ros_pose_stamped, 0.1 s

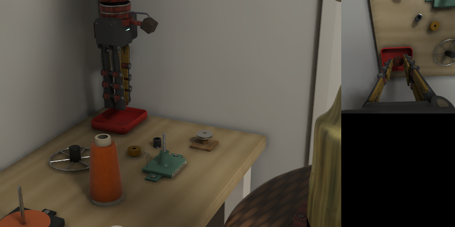R 737 -365 68, 0 0 -100, -23 97 0, 31. Base. Camera -81 457 496, 59 -71 -38, -78 -63 -1
pose: {position: {x: 0.7368, y: -0.3653, z: 0.0678}, orientation: {x: 0.114, y: -0.993, z: 0.001, w: 0.002}}
gripper: {position: 0.0312}
base: {forward: 0.0000, left: 0.0000, turn_left: 0.000}

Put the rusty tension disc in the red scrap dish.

pose: {position: {x: 0.7398, y: -0.3666, z: 0.0519}, orientation: {x: 0.114, y: -0.993, z: 0.004, w: -0.002}}
gripper: {position: 0.0273}
base: {forward: 0.0001, left: 0.0000, turn_left: 0.000}
